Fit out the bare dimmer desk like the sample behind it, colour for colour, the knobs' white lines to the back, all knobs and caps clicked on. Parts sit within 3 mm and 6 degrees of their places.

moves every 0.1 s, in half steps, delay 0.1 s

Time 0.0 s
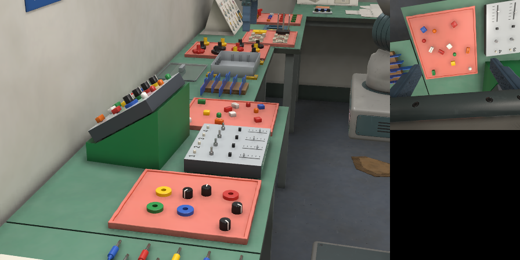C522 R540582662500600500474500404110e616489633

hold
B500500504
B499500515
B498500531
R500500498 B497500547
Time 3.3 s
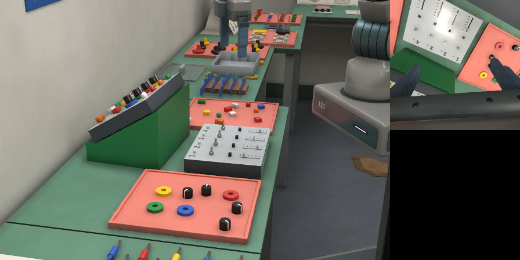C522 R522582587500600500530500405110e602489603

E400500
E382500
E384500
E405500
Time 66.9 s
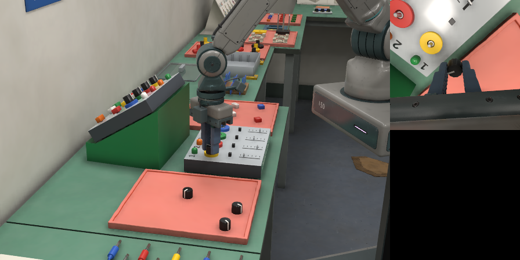C522 R508641570500600500571500430022e567517576

R506490556500442500500e495476545
R505496548500460500500e493484535
R503504534500480500500
R503506518
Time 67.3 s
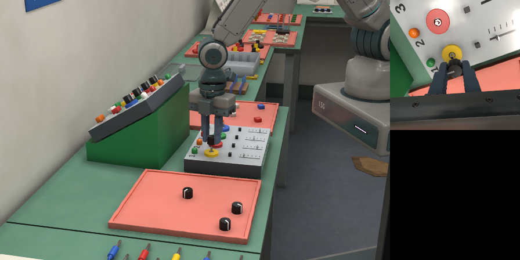C522 R509640580500600500588500453022e565513583

hold
R500498500500500500500
hold
R500500500
R498504500
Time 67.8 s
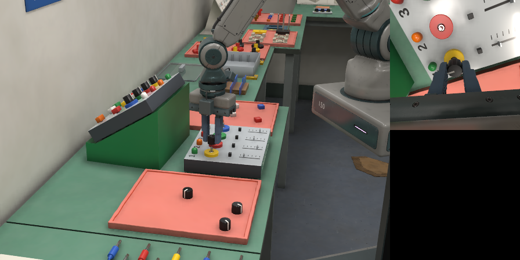C522 R509640580500600500589500454022e565513584

R498510498
R496514499
R498514498
R500512500
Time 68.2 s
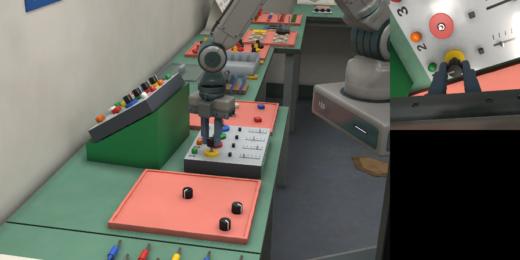C522 R509642580500600500589500454022e564514583

R500510500
R500508500
hold
R500502500
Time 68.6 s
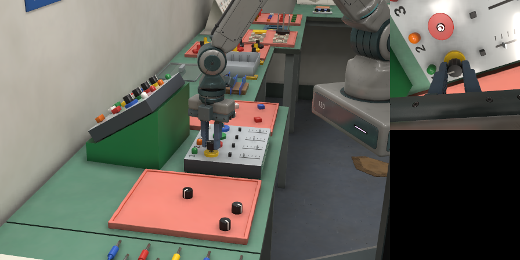C522 R509644580500600500589500454022e563516583

hold
hold
R500506500
R500512500
R500520500
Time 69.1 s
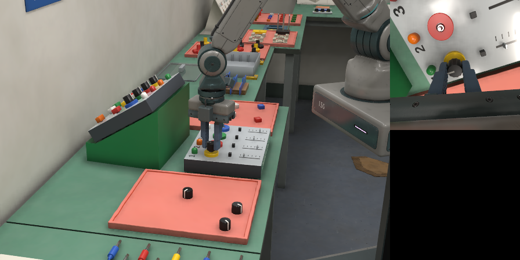C522 R509645580500600500589500454022e562517583

R500524500
R500522500
R500520500
R500508500
